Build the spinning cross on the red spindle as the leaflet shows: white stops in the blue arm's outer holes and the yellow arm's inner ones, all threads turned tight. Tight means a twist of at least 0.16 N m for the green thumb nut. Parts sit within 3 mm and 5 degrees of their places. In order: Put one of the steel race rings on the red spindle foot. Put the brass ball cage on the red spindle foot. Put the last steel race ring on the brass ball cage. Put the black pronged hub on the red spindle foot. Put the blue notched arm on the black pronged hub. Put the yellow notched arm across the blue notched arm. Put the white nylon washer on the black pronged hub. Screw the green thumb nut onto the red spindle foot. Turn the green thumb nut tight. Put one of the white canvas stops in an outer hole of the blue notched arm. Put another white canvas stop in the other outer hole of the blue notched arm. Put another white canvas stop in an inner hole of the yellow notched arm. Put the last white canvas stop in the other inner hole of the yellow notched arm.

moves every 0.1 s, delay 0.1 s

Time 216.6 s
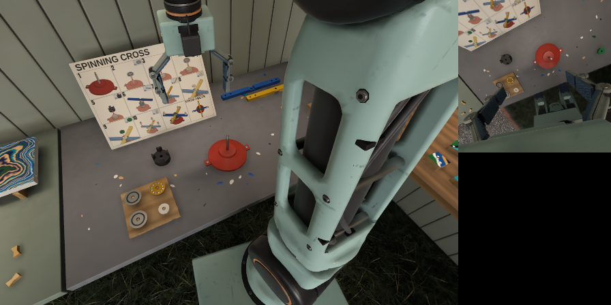C554 R480585357500600500596500527138e516498280

hold
B500498501
B501494503
B502489505
B503483508
B504478510
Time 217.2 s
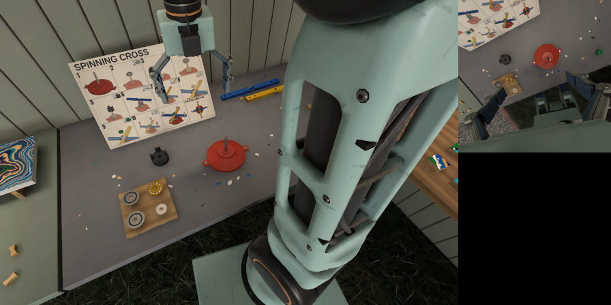C554 R480585357500600500596500527138e517498280

B505474513
B505471514
B505468516
B506465517
B507464517
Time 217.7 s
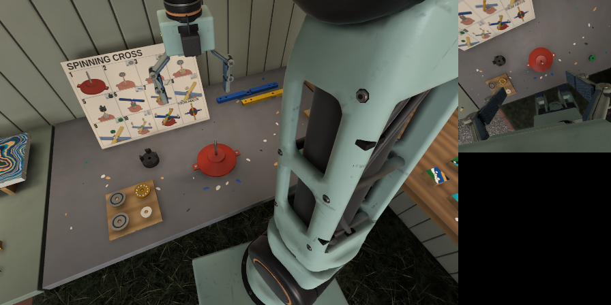C554 R480585357500600501596500527138e516498280

B507464517
B506466517
B506467516
B505469515
B505473513
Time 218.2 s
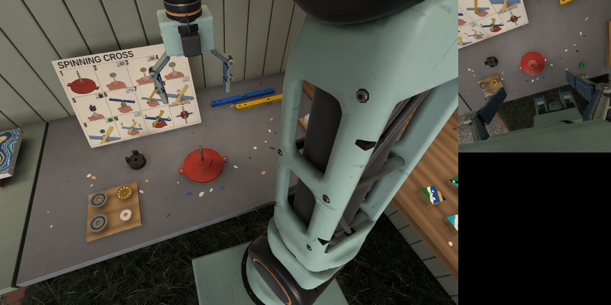C554 R480585357500600500596500527138e516498279

B504477511
B503482509
B502487507
B502492504
hold
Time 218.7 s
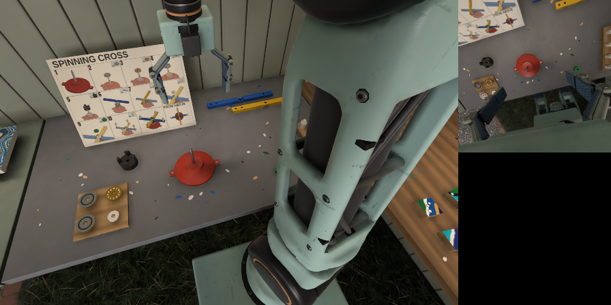C554 R480585357500600500596500527138e516498280

hold
hold
hold
hold
R489506495500500500460
R478514490500500500460
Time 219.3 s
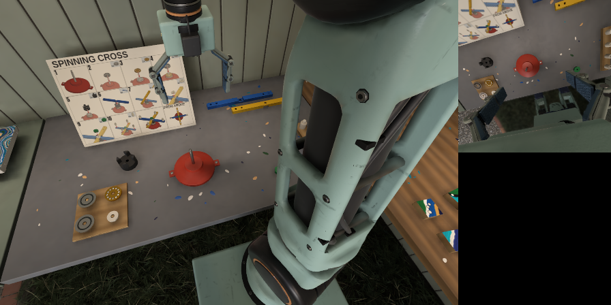C554 R479585357500600500596500527138e516498280

R467520486500500500460
R461523484500500500460
R459525482500500500460
R457527481500500500460
R457526481500500501472
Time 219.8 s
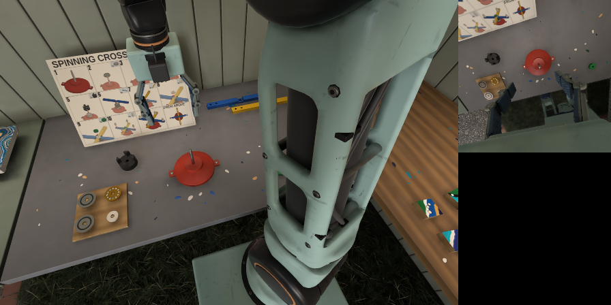C554 R457599348501600500596499527077e508499284

R457526481
R458525482
R457526482
R456526481
R457526481
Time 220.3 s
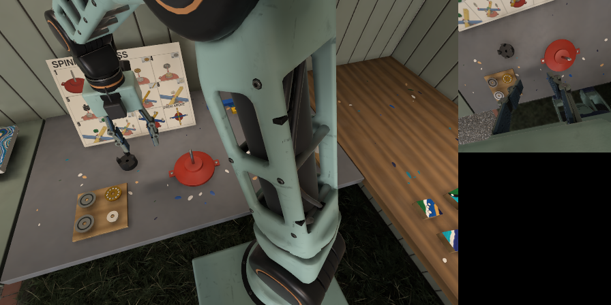C554 R434613337501600500596499527064e494504289

R458525482
R458525482
R457526482
R457527481
R458526482
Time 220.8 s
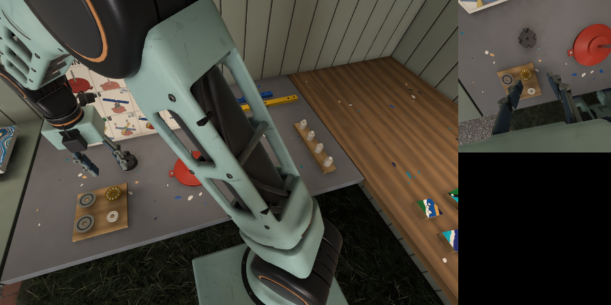C554 R412626329501600500596499527064e477514292

R458525482
R461525484
R467525486
R480523492500500501500
R492519497
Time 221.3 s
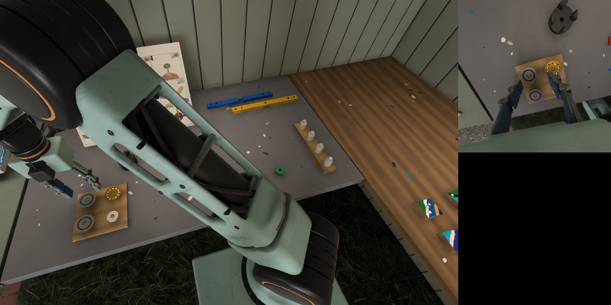C554 R392640320501600500596499527064e462527292

R499511500
R500503500
hold
hold
hold
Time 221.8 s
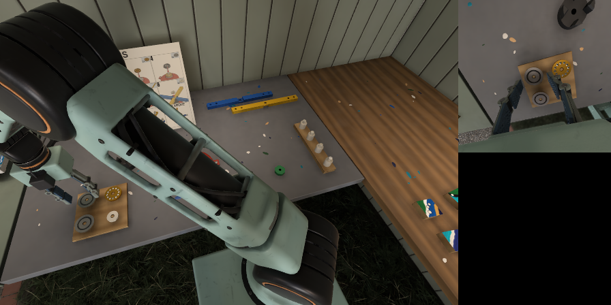C554 R391644320500600500596500527064e460528293

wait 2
R499507501
R498513502
R499515501
R500511500
R500506500
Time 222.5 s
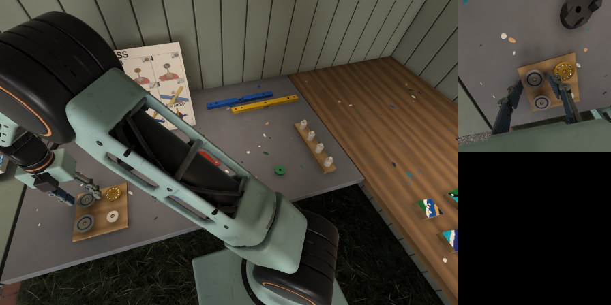C554 R391648320500600500596500527064e458531294

hold
hold
hold
R500500500500500500477
hold
hold
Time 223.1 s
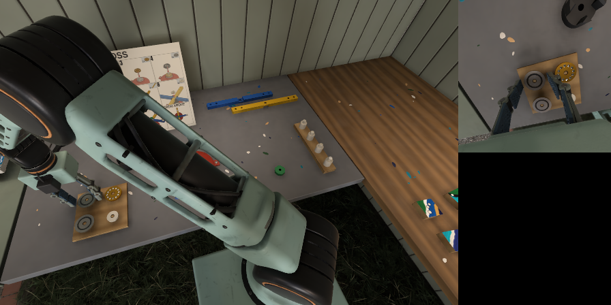C554 R390649320500600500596500527056e458531294

hold
hold
hold
hold
hold
R500492500
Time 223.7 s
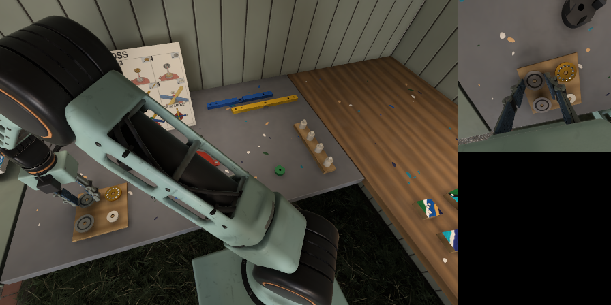C554 R390649320500600500596500527051e458531294

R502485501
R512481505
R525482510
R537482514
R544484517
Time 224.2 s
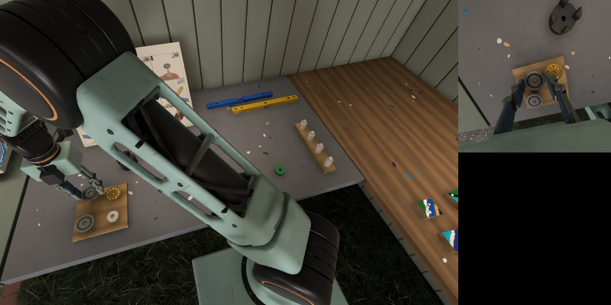C554 R400641324499600500596501528051e467522294

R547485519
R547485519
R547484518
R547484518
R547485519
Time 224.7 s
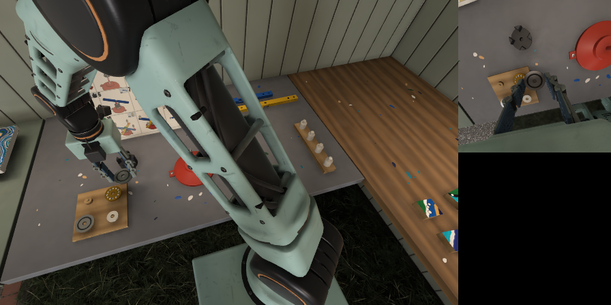C554 R426632334499600500596501527048e485510294

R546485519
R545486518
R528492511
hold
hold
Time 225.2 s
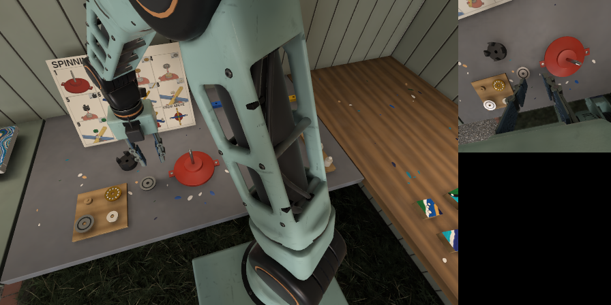C554 R443627341499600500596501527041e495505293

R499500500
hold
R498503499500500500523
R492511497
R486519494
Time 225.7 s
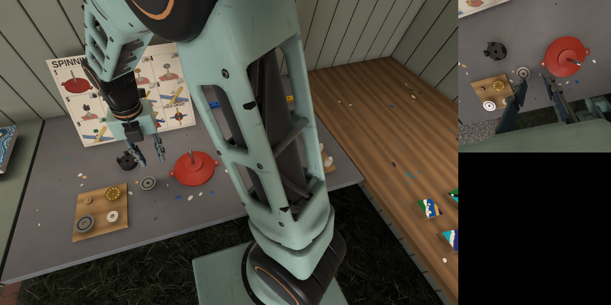C554 R442629340500600500596500527050e493506294

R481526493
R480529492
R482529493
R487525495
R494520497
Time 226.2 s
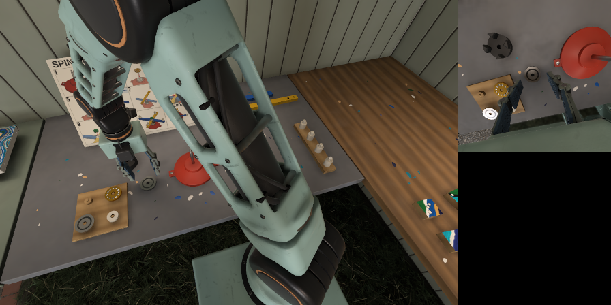C554 R433644337500600500596500527064e482513299

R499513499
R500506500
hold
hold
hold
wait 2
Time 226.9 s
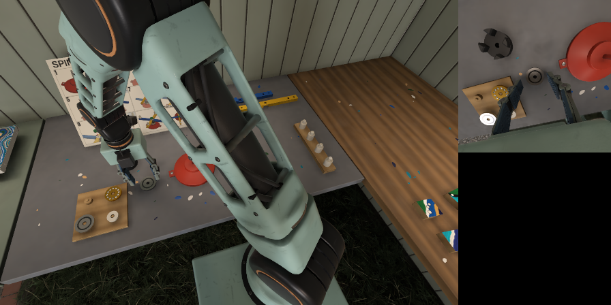C554 R432647337500600500596500527064e481515300

hold
R501507500
R501514500
R501516500
R500512500
R500507500
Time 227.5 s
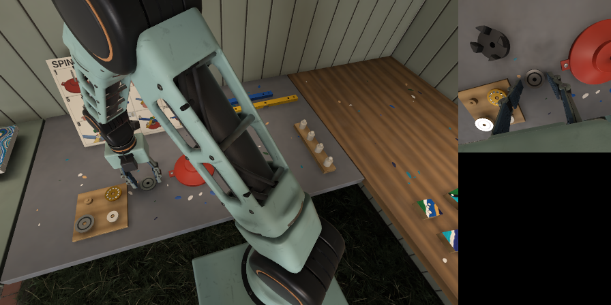C554 R432653337500600500596500527064e478517302

hold
hold
hold
R500500500500500500477
hold
hold
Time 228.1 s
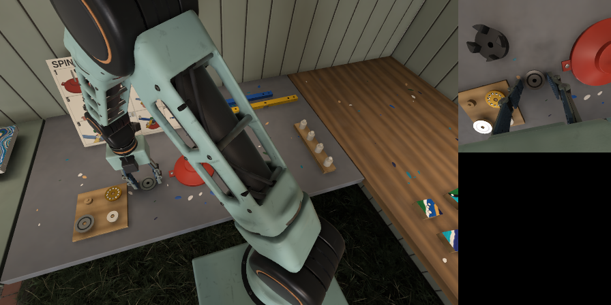C554 R432654337500600500596500527054e478518302

hold
hold
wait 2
R500500500500500500490
hold
hold
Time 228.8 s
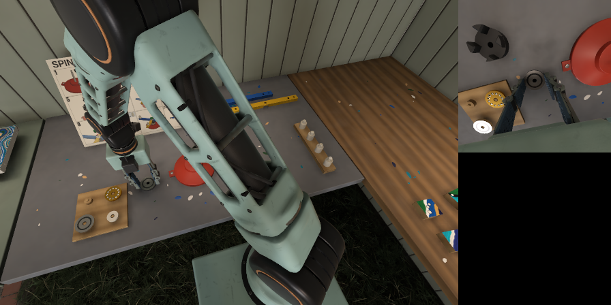C554 R432654337500600500596500527048e478518302

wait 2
R500493500
R500485500
R500476500
R500469500
R503462501
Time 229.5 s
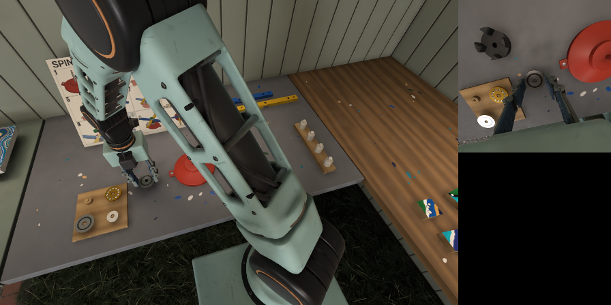C554 R432646337499600500596500527048e482513299

R508457503
R519462508
R530468513
R538478515
R542484516
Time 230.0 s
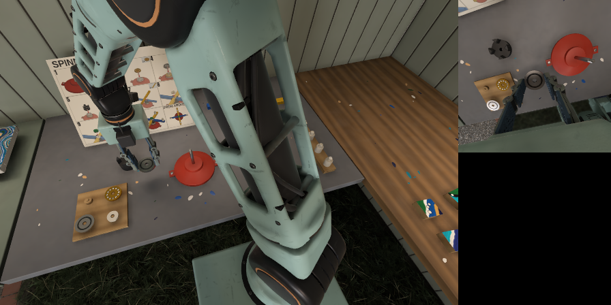C554 R443626341499600500596501527048e497504292

R543488517
R543488517
R540489516
R535492513
R522501508
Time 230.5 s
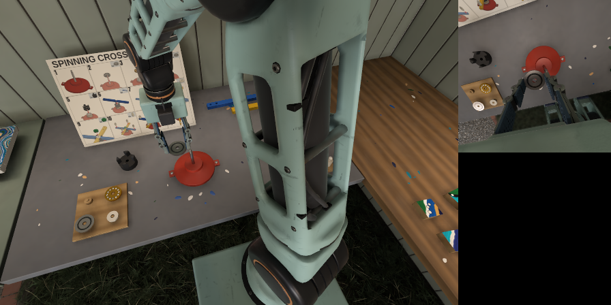C554 R465620349499600500596501527048e507501290

R512509505
R504508502
hold
hold
hold
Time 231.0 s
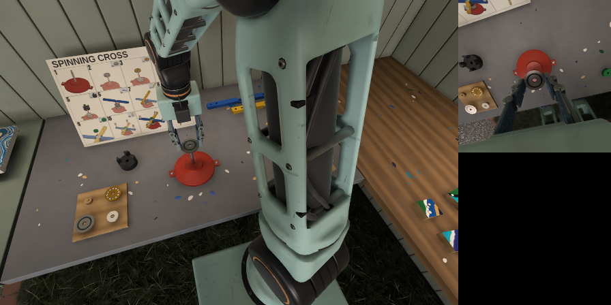C554 R470622351500600500596500527048e507501291

hold
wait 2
R499505501
R498511501
R499512501
R500510500
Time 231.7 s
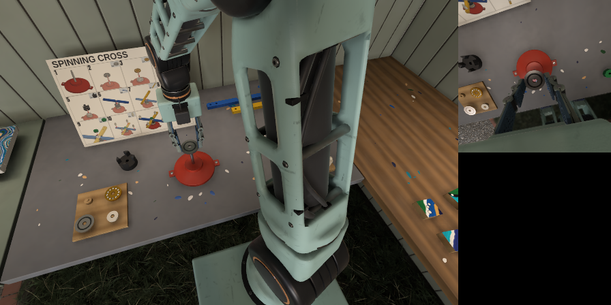C554 R469625351500600500596500527048e506502293

R500506500
R500502500
hold
hold
R500504500
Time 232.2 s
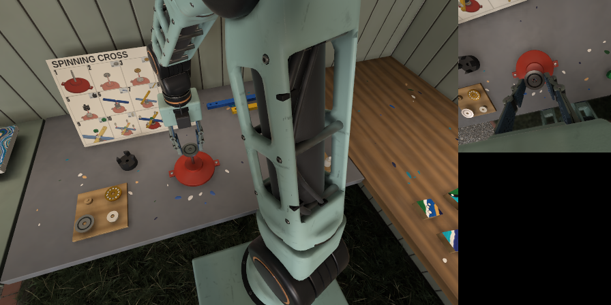C554 R469627351500600500596500527048e505503294

R500510500
R500514500
R500516500
R500521500
R500525500
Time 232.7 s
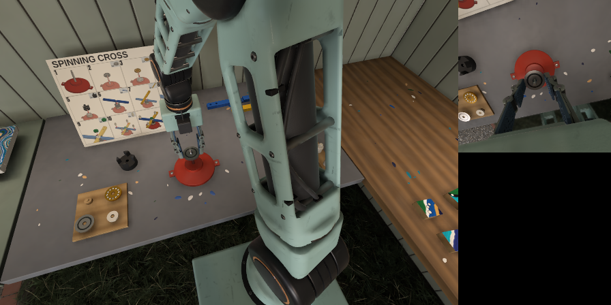C554 R469634351500600500596500527048e502505298

R500523500
R500518500
R500512500
R500509500
R500504500
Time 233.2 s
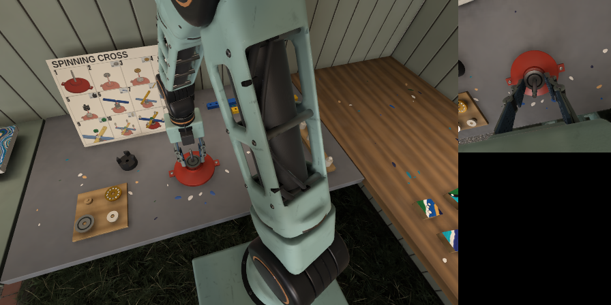C554 R469645351500600500596500527048e498508303

hold
hold
R500501500500500500513
hold
hold
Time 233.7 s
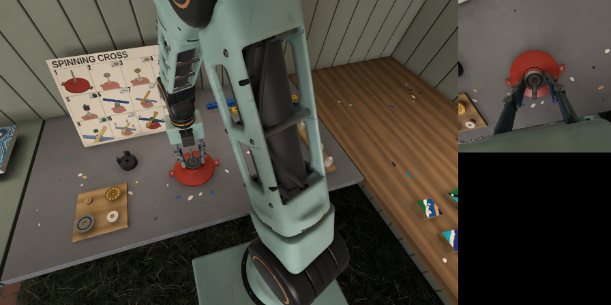C554 R469645352500600500596500527057e498508304

hold
hold
hold
R500486500
R500471500
R497459499
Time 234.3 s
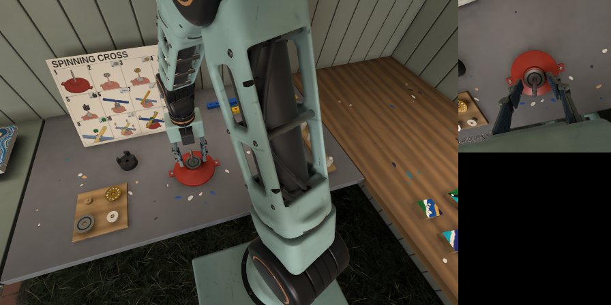C554 R469639351500600500596500527061e501506300

R492455497
R478462491
R464475484
R454492480
R451505479
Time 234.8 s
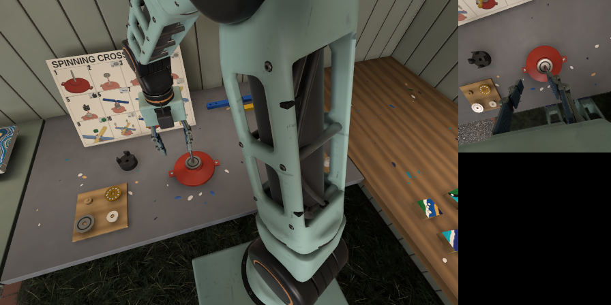C554 R455623345500600500596500527061e502503291

R451512479
R451512479
R450512478
R451512479
R451513479
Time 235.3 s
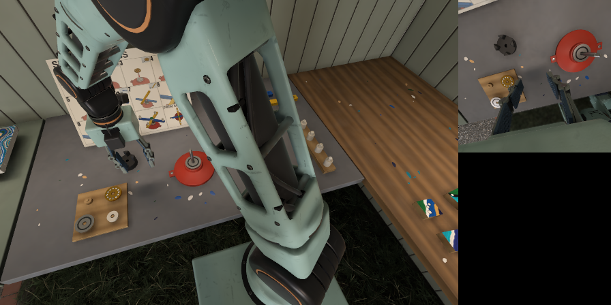C554 R428629334501600500596500527061e487509294

R452514480
R459519482
R469524486
R482524492
R494519498
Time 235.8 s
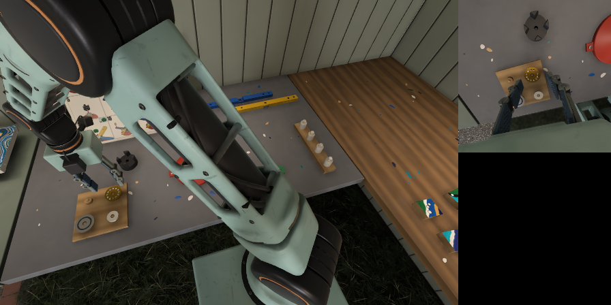C554 R409640326501600500596499527061e472518295

R500511500
hold
R501500500
R501500500
hold
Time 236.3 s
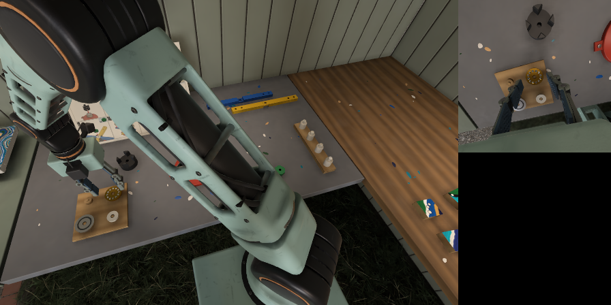C554 R409643326500600500596500527061e471519296

hold
R500507499
R500515499
R500517499
R500513500
R500507500
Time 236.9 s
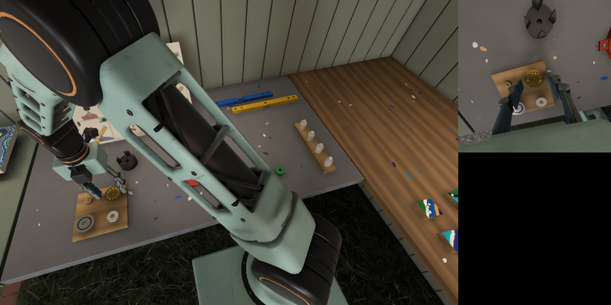C554 R409649325500600500596500527062e469522297

hold
hold
hold
R500500500500500500477
hold
hold
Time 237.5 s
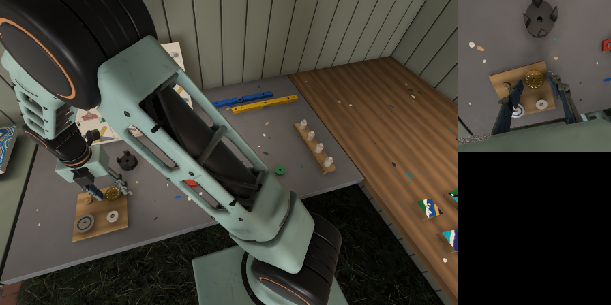C554 R409650325500600500596500527054e468522297

hold
hold
hold
hold
hold
R500493500
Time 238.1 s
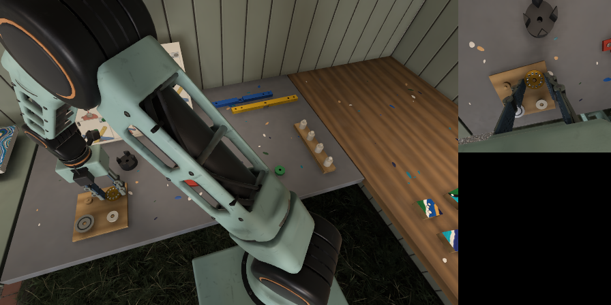C554 R409650325500600500596500527049e468522297

R501486501
R509481504
R519480509
R531481514
R540482517
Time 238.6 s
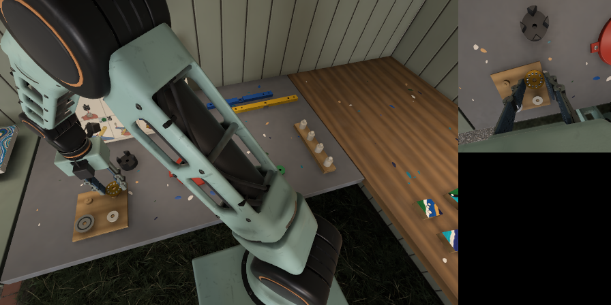C554 R415641328499600500596501527049e477515296

R543482518
R542482519
R543482519
R543482519
R542482518
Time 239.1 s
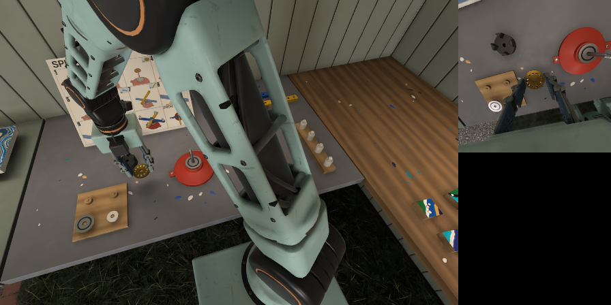C554 R441631339499600500596501527049e493506295

R542482518
R543483519
R543483519
R539484517
R533487515
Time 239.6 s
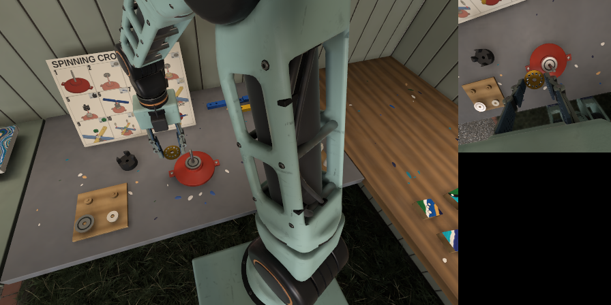C554 R462622348499600500596501527049e506501291

R521498509
R510508504
R503509502
hold
hold
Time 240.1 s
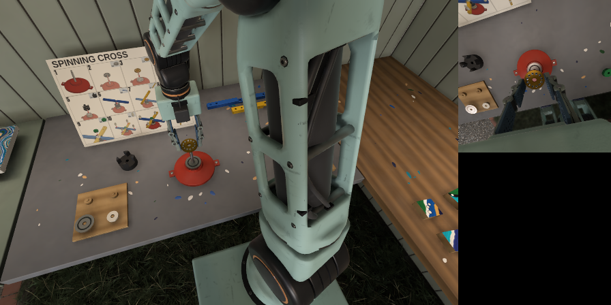C554 R470623351500600500596500527049e507501292

hold
hold
R500505499
R500511499
R500513499
R500512500
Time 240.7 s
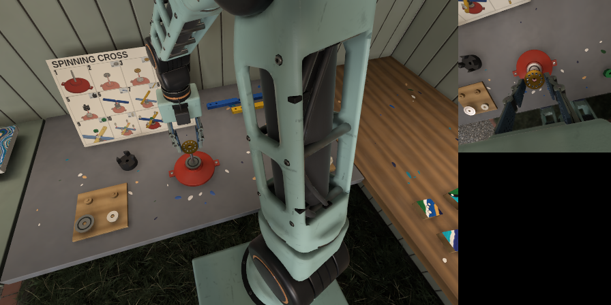C554 R470626351500600500596500527049e506502293

R500512500
R500514500
R500518500
R500524500
R500525500
